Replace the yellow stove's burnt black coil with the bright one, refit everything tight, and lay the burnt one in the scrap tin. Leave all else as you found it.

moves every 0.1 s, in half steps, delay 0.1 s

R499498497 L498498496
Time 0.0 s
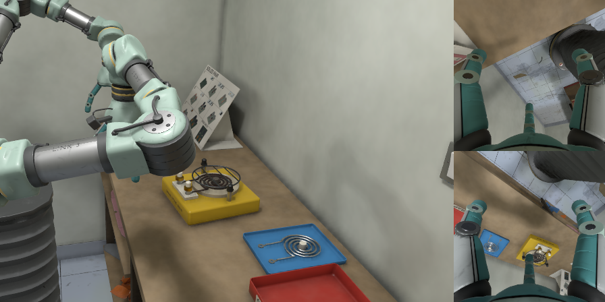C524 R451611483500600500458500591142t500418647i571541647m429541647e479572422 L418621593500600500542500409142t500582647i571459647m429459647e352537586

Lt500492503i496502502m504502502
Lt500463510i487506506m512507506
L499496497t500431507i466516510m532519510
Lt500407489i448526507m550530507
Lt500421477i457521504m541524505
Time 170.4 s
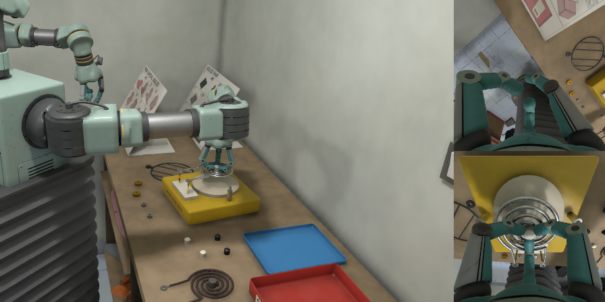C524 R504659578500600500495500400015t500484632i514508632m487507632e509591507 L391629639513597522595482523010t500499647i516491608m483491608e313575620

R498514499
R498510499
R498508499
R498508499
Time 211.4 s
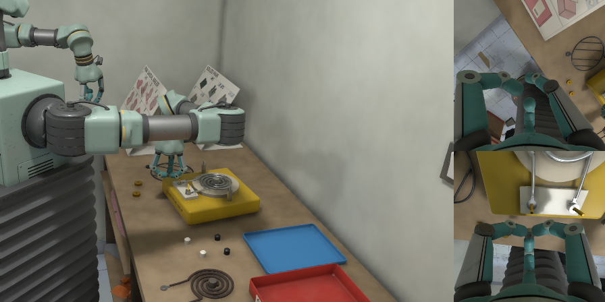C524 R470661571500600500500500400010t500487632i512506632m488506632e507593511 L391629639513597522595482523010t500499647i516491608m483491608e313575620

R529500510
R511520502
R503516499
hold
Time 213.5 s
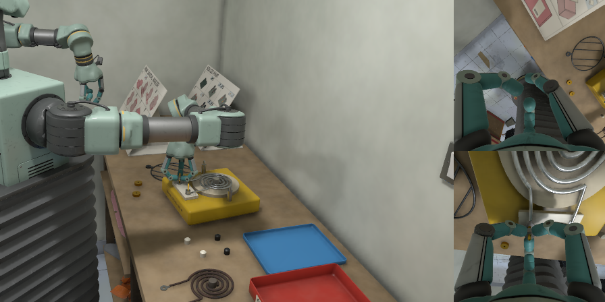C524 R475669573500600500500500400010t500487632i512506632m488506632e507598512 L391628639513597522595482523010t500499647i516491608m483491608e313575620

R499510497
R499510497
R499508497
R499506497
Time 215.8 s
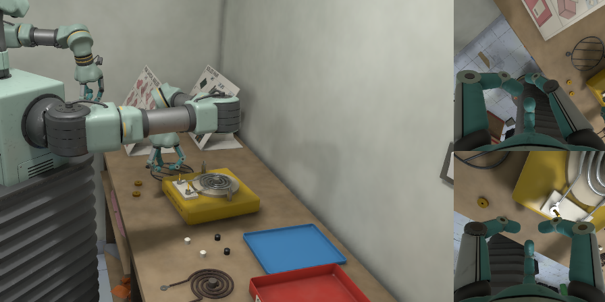C524 R458662575500600500560500420033t500475633i521512633m479512632e502591522 L391629639513597522595482523010t500499647i516491608m483491608e313575620

R421532506500388500500
R424540505500388500500
R434558504500390500500
R444572503500398500500
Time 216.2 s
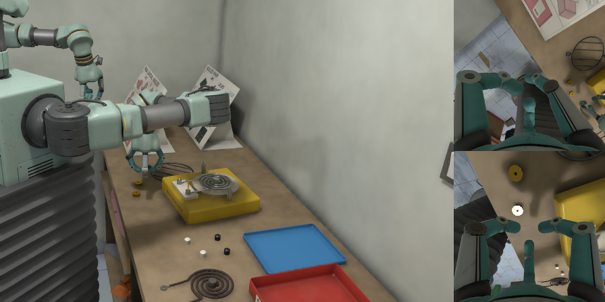C524 R444669577500600500598500479033t500475633i521512633m479512632e495592533 L391629639513597522595482523010t500499647i516491608m483491608e313575620

R464574502500424500500
R482560499502452501500
R495536497
hold
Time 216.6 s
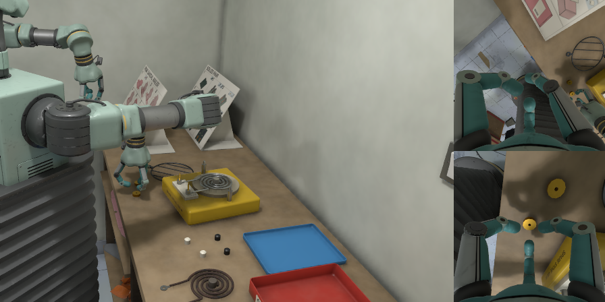C524 R439681577500600500599500517033t500475633i521512633m479512632e491597537 L391629639513597522595482523010t500499647i516491608m483491608e313575620

R499500497500500500500
hold
hold
R504512498
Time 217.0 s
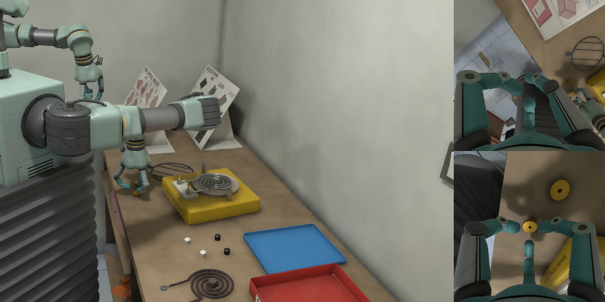C524 R439682577500600500599500517033t500475633i521512633m479512632e491598537 L391629639513597522595481523010t500499647i516491608m483491608e313575620

R507528497
R505534496
R502528497
hold
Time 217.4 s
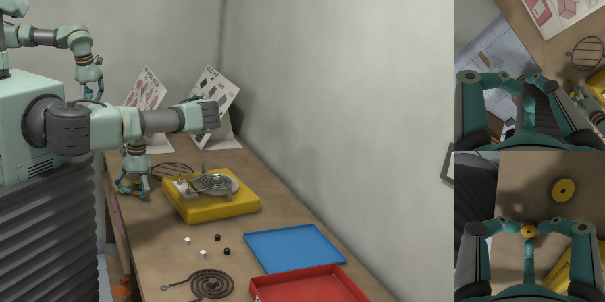C524 R440687577500600500599500517033t500475633i521512633m479512632e491601537 L391629639513597522595482523010t500499647i516491608m483491608e313575620

R499506497
hold
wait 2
Rt500506500i495497500m504498500
hold
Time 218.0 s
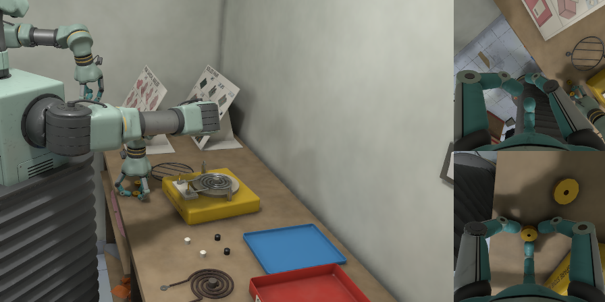C524 R440688577500600500599500517032t500476633i521512633m479512632e491602537 L391629639513597522595482523010t500499647i516491608m483491608e313575620

Rm504498500
Rt500504500i495497500m504498500
Rt500500499i498499498m502499499
Rt500502497i494497495m506497496
Rt500505495i490494492m509495493
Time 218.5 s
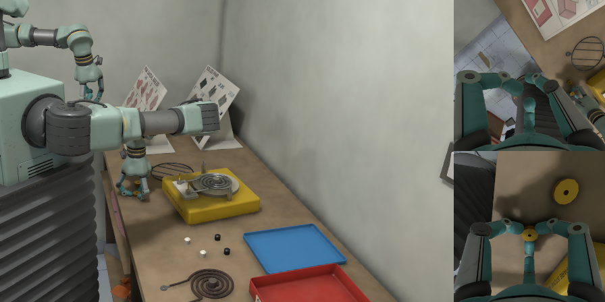C524 R440688577500600500599500517023t500481633i516509633m482510633e491602537 L391629639513597522595482523010t500499647i516491608m483491608e313575620

Rt500507495i489494493m510494493
R505486496500496500500i490495494
R511466493500490500500t500506497
R531446484500474500500m509496495
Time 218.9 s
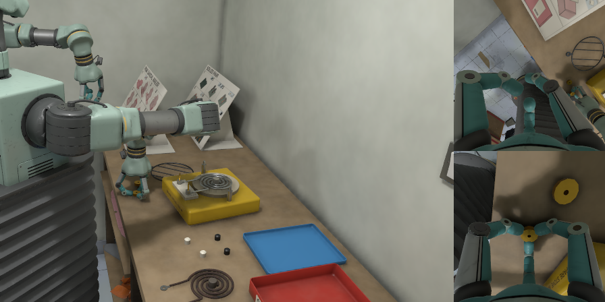C524 R440687577500600500598500518020t500481631i515509631m483509631e492600537 L391629639513597522595482523010t500499647i516491608m483491608e313575620

R554436472500456500500
R579434462500438500500
R591434457500424500500
R595436455499414502500
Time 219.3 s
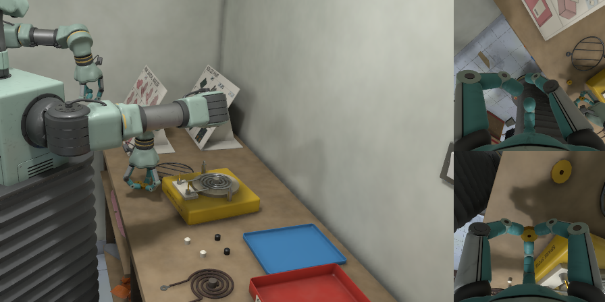C524 R451676572500600500589499546020t500481631i515509631m483509631e500588526 L391629639513597522595481523010t500499647i516491608m483491608e313575620

R592438456499408502500
R592438456500410500500
R591438457500412500500
R589442458498424499500
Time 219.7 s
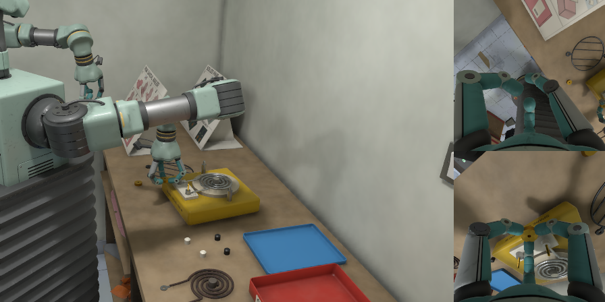C524 R468665564500600500550500586020t500481631i515509631m483509631e507576509 L391629639513597522595482523010t500499647i516491608m483491608e313575620

R582452461498438499500
R564476468499456497500
R537506481500474500500
R515522490498488499500i491494495
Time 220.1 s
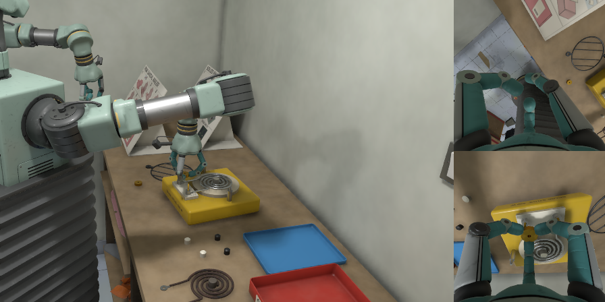C524 R481658558500600500518500598020t500481631i515509631m483509631e509572498 L391628639513597522595482523010t500499647i516491608m483491608e313575620

hold
hold
R498498499501500498500
hold
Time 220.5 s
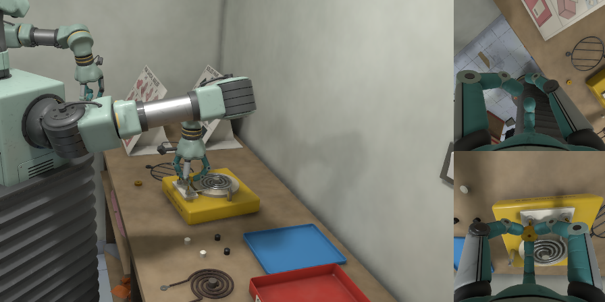C524 R484661557500600499513501599020t500481631i516508632m484509631e509574498 L391629639513597522595482523010t500499647i516491608m483491608e313575620

hold
hold
R497498501
R496502502
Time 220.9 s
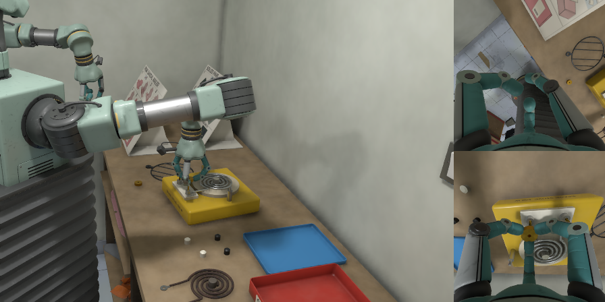C524 R484661557500600500513500599020t500481631i516508632m484509631e509574498 L391628639513597522595482523010t500499647i516491608m483491608e313575620

R496504502
R497504501
R498504499
R499506497
